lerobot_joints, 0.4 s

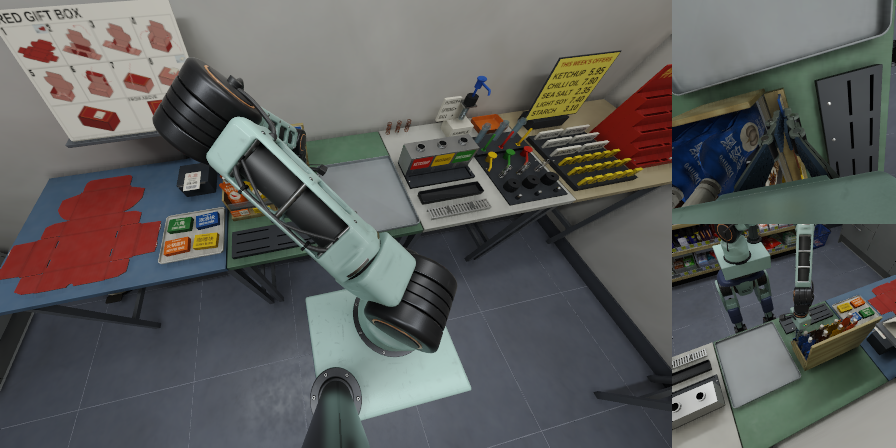R joints -48 57 -42 103 -123 -41 63, 514 138 63, 5 0 -100, -100 0 -5, 3. Torso joints 438. Base. Camera -15 122 757, 49 -10 -87, -20 -98 0
{"j1.pos": -47.8, "j2.pos": 57.3, "j3.pos": -42.0, "j4.pos": 102.9, "j5.pos": -122.6, "j6.pos": -40.8, "j7.pos": 63.3, "grip.pos": 2, "t1.pos": 437.6, "forward.pos": 0.0, "left.pos": 0.0, "turn_left.pos": 0.0}

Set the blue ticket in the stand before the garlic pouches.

{"j1.pos": -47.4, "j2.pos": 57.6, "j3.pos": -41.6, "j4.pos": 102.8, "j5.pos": -122.6, "j6.pos": -40.5, "j7.pos": 63.3, "grip.pos": 0, "t1.pos": 438.3, "forward.pos": 0.0, "left.pos": 0.1, "turn_left.pos": 0.0}
